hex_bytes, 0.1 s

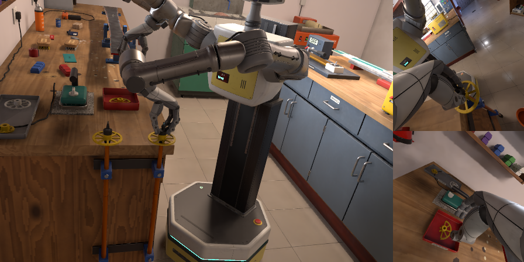R -195 394 1347, 0 100 0, -99 0 -17, 40, tips 14 22 134, 24 78 136, 7 79 136, -11 79 132. L -36 501 992, -1 100 0, -89 -1 -46, 18, tips 16 -33 134, 25 -66 135, 7 -69 135, -11 -64 132. Base. Camera 1450, 6 44 89, 99 -14 0

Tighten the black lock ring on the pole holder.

7FB8018008008008009E38008008008008008008008008008008008007FB809802800801AA0F768067EA7F480480E7F9800800800800800800800800800
